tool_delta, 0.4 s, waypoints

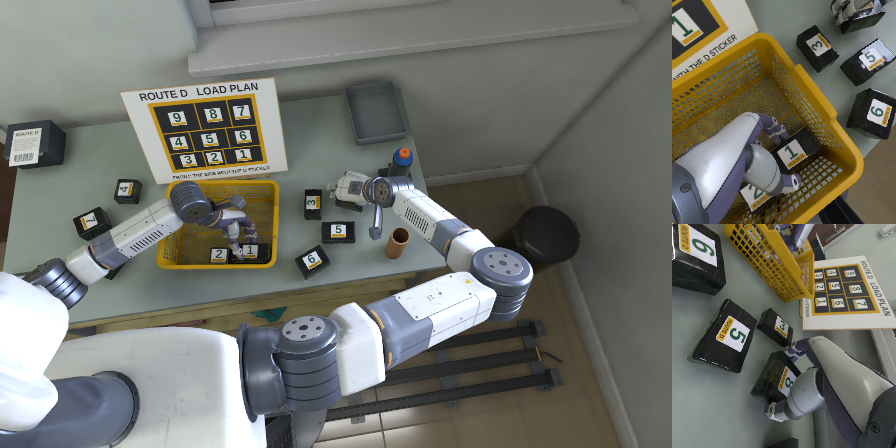R 49 1008 462, 9 95 31, -97 1 26, 73, tips 15 3 125, 23 91 126, 6 91 125, -10 42 56, -22 42 51. L -230 1009 318, 26 74 -62, -19 -60 -78, 56, tips 15 -11 124, 24 -82 125, 6 -82 125, -10 -40 66, -22 -39 59. Base. Camera 1052, 1 93 36, 100 -1 0

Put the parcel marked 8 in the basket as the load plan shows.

R489500466500500500486t501525499i499488501m500488499r500500500l500500500 L510519477501500500501t500500500i500500500m500499500r500500500l500500499
